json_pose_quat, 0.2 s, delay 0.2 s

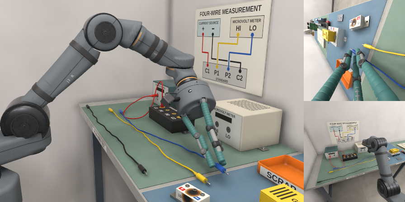R 392 -455 51, -49 -58 -65, -44 81 -40, 16. Base. Camera -175 -633 333, 82 51 -24, 53 -85 0
{"arm": {"position": [0.392, -0.455, 0.051], "rotation": [0.321, 0.146, -0.895, 0.273], "gripper": 0.016}, "base": [0.000, 0.000, 0.000]}

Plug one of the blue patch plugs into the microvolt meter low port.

{"arm": {"position": [0.393, -0.454, 0.052], "rotation": [0.321, 0.146, -0.895, 0.272], "gripper": 0.000}}
